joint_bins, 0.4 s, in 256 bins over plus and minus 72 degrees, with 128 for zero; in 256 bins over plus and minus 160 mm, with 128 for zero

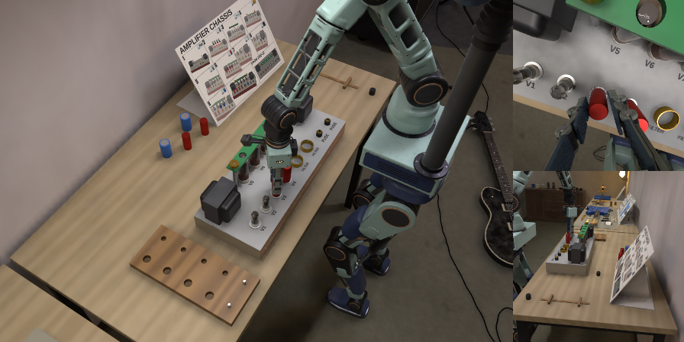R joints -35 28 20 121 -17 34 30, 278 326 944, 0 0 -100, 60 -80 0, 32. Torso joints 416. Base. Camera -102 1049 2040, 32 -52 -79, -85 -52 0

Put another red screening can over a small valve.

129 125 129 128 130 131 127 78 128 128 128 128
